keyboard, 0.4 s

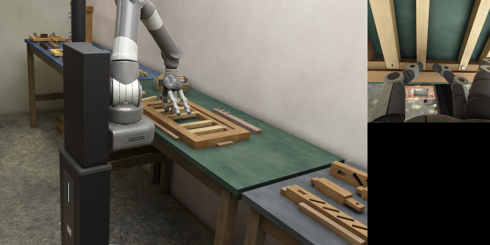R -17 610 1859, 4 100 -6, 57 -7 -82, 22, tips 0 -26 179, 30 123 159, 0 19 178, -30 124 158. Base. Camera 1584, 3 34 94, 100 -9 0

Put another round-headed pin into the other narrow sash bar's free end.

> d80 r8 w36 i1 q6 x3 thumb 0 4 -3 index 0 1 -1
